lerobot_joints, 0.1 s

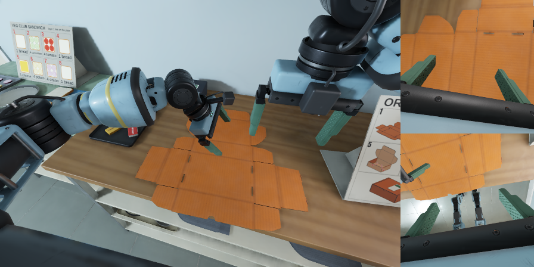R joints 117 25 -65 106 -78 114 -96, 422 -95 272, 0 0 -100, 0 -100 0, 110. L joints 101 31 -79 98 82 -63 -34, 546 24 116, 21 -51 -83, -95 9 -30, 110. Torso joints 438. Base. Camera 176 17 491, 69 14 -71, 20 -98 0
{"right_j1.pos": 117.1, "right_j2.pos": 25.0, "right_j3.pos": -64.8, "right_j4.pos": 106.1, "right_j5.pos": -78.3, "right_j6.pos": 114.5, "right_j7.pos": -95.6, "right_grip.pos": 100, "left_j1.pos": 101.4, "left_j2.pos": 30.9, "left_j3.pos": -78.6, "left_j4.pos": 98.3, "left_j5.pos": 81.7, "left_j6.pos": -63.1, "left_j7.pos": -34.2, "left_grip.pos": 100, "t1.pos": 437.8, "forward.pos": 0.0, "left.pos": 0.0, "turn_left.pos": 0.0}

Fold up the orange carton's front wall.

{"right_j1.pos": 117.3, "right_j2.pos": 25.0, "right_j3.pos": -64.7, "right_j4.pos": 106.0, "right_j5.pos": -78.2, "right_j6.pos": 114.6, "right_j7.pos": -95.5, "right_grip.pos": 100, "left_j1.pos": 101.4, "left_j2.pos": 30.4, "left_j3.pos": -77.8, "left_j4.pos": 97.8, "left_j5.pos": 86.2, "left_j6.pos": -69.1, "left_j7.pos": -30.5, "left_grip.pos": 100, "t1.pos": 436.9, "forward.pos": 0.0, "left.pos": 0.0, "turn_left.pos": 0.0}
